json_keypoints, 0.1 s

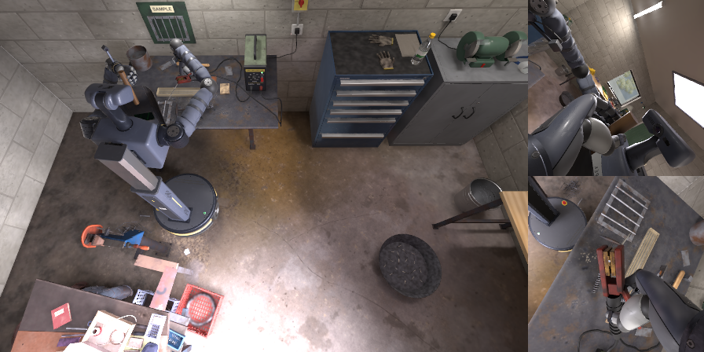R 575 -167 1074, -2 -65 -76, 3 76 -65, 23, tips 15 27 124, 21 66 126, 4 65 126, -12 59 121, -28 61 109. L 292 57 1324, -93 -29 24, -30 95 0, 21, tips 15 -28 124, 20 -65 125, 4 -64 125, -13 -64 121, -27 -61 109. Base. Camera -596 -772 2280, 41 6 -91, 12 -99 -1
{"right": {"points": [577.4, -90.1, 1165.9, 574.0, -184.0, 1088.3, 575.2, -151.0, 1060.3], "thumb": [15.0, 27.1, 124.3], "index": [20.8, 65.9, 125.8], "middle": [4.2, 64.9, 125.7], "ring": [-12.4, 58.8, 121.4], "little": [-27.8, 60.5, 108.9]}, "left": {"points": [403.6, 92.3, 1294.7, 286.3, 77.2, 1323.5, 298.7, 37.6, 1323.5], "thumb": [14.7, -28.0, 124.2], "index": [20.5, -64.5, 125.2], "middle": [3.7, -64.3, 124.9], "ring": [-12.8, -63.9, 121.4], "little": [-27.5, -61.2, 109.1]}, "base": [0.0, 0.0, 0.000]}

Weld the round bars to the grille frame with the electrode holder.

{"right": {"points": [576.0, -89.5, 1167.9, 573.8, -177.4, 1085.0, 574.5, -156.0, 1067.0], "thumb": [13.1, 50.9, 116.4], "index": [20.6, 50.1, 120.9], "middle": [4.5, 57.9, 122.8], "ring": [-12.0, 55.7, 120.2], "little": [-27.2, 59.7, 108.9]}, "left": {"points": [403.2, 92.5, 1294.7, 288.3, 70.2, 1324.5, 296.2, 45.0, 1324.4], "thumb": [18.7, -65.1, 108.2], "index": [19.8, -43.6, 117.1], "middle": [4.3, -54.3, 121.1], "ring": [-12.7, -59.0, 120.5], "little": [-27.3, -62.0, 109.1]}}
